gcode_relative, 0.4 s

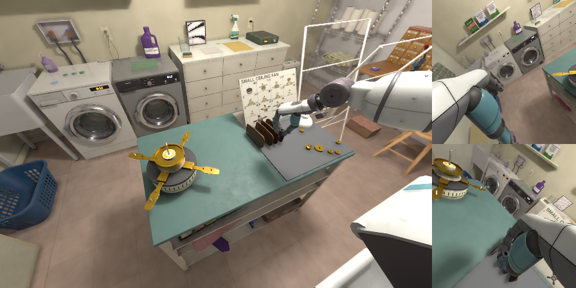R 529 -539 196, 1 -1 -100, 93 37 1, 11, tips 21 41 153, 30 74 154, 6 71 155. L 454 477 558, 0 0 -100, -100 0 0, 119, tips 21 14 152, 30 -130 154, 6 -130 154. Base. Head -25 46. Camera 151 -34 684, 63 -29 -72, -42 -91 0

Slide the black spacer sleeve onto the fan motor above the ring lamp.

T1 G91 G1 X25.8 Y111.7 Z22.0 A0.2 B-0.3 C2.8 S0.0
